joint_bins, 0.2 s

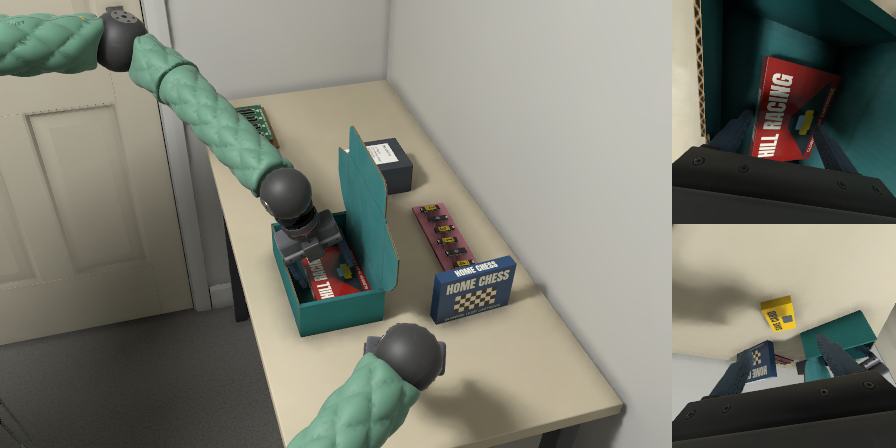R joints 27 47 -25 100 78 -68 -37, 811 -336 98, 35 57 -74, -86 52 0, 88. L joints 76 23 -98 95 56 -71 -20, 807 -54 43, 33 -4 -94, 93 -16 33, 85. Torso joints 743. Base. Camera 400 -947 944, 34 70 -63, 90 -43 0

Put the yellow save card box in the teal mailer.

128 128 128 128 128 128 128 204 130 129 129 131 129 126 129 198 128 128 128 128
